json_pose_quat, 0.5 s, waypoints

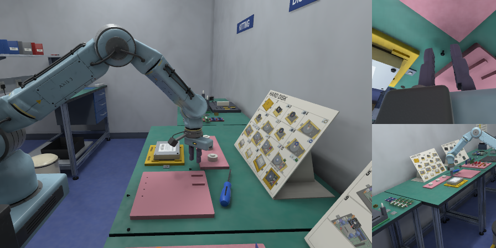R 256 -547 858, 0 0 -100, -67 -74 0, 22. Base. Camera -508 -496 1219, 96 -3 -29, -3 -100 0
{"arm": {"position": [0.256, -0.547, 0.858], "rotation": [0.000, -0.933, 0.360, -0.002], "gripper": 0.022}, "base": [0.000, 0.000, 0.000]}

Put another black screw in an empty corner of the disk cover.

{"arm": {"position": [0.254, -0.548, 0.854], "rotation": [0.000, -0.931, 0.365, -0.002], "gripper": 0.014}}
